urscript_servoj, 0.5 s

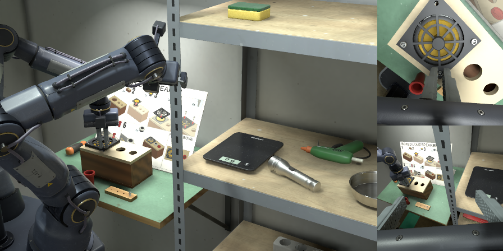R joints 5 -37 -10 105 23 70 128, 298 -283 480, 72 48 -50, 51 -86 -9, 110. L joints 7 38 25 94 -40 62 -99, 489 149 123, 0 0 -100, 69 -72 0, 8. Torso joints 479. Base. Camera -610 -1095 876, 72 57 -39, 62 -79 -2
servoj([0.0888, -0.6466, -0.1785, 1.8285, 0.4064, 1.2241, 2.2311]) # right
rq_move(0) # right
servoj([0.1167, 0.6665, 0.4346, 1.6464, -0.6914, 1.0894, -1.7320]) # left
rq_move(237) # left
set_torso([0.479])
set_base([0.000, 0.000, 0.0000])

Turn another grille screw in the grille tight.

servoj([0.1739, 0.6851, 0.5201, 1.6487, -0.7482, 1.1135, -2.1540]) # left
rq_move(203) # left
